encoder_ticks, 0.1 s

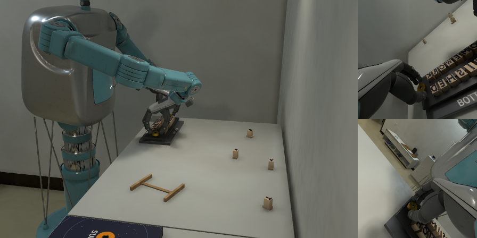R joints 82 14 -98 74 111 -104 -132, 386 -109 51, -14 -2 -99, -96 -23 14, 27, tips 15 25 124, 24 68 125, 7 68 125. L joints 38 33 -74 134 -8 -104 83, 383 113 52, 14 1 -99, -98 -16 -14, 27, tips 15 -26 124, 24 -68 125, 7 -68 125. Torso joints 267. Base. Camera 762 -1433 564, -20 93 -32, 98 21 0
2982,2212,932,2889,3309,864,551,27,15,25,124,24,68,125,7,68,125,2486,2423,1201,3574,1955,860,2990,27,15,-26,124,24,-68,125,7,-68,125,267,0,0,2048

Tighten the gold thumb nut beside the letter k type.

3010,2175,872,2892,3291,855,471,28,15,26,124,24,68,125,7,68,125,2454,2342,1228,3524,1898,757,3019,28,16,-26,124,24,-68,125,7,-68,125,267,0,0,2048
